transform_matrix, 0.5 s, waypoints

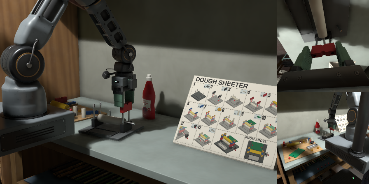R 431 -96 128, 0 0 -100, 99 17 0, 60. Base. Camera -605 -1067 483, 74 64 -22, 66 -75 0
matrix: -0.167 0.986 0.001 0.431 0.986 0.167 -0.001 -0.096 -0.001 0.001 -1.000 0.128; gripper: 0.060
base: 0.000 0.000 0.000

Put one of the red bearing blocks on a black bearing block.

matrix: -0.180 0.984 0.001 0.431 0.984 0.180 0.000 -0.097 -0.001 0.001 -1.000 0.114; gripper: 0.049
base: 0.000 0.000 0.001
